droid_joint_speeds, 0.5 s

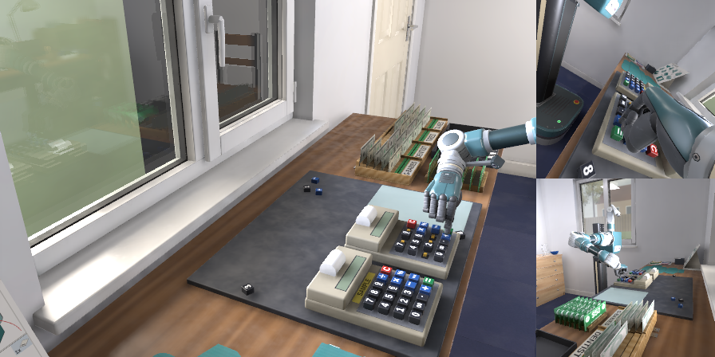R joints 62 93 -85 90 149 -83 -107, 326 -381 822, -7 34 -94, 3 94 34, 0, tips 21 44 80, 18 46 124, 6 44 74, -10 40 66, -22 38 60. Torso joints 592. Base. Camera 224 684 1413, 43 -80 -42, -88 -47 -1

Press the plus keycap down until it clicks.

[0.05, 0.06, 0.09, 0.07, -0.02, -0.06, 0.12, 1.00, 0.000, 0.000, 0.000, -0.002, 0.003, 0.002, 0.000, 0.000, 0.000, 0.000, 0.000, 0.000, 0.000, 0.000, 0.000, 0.000, 0.000, 0.000, 0.000]
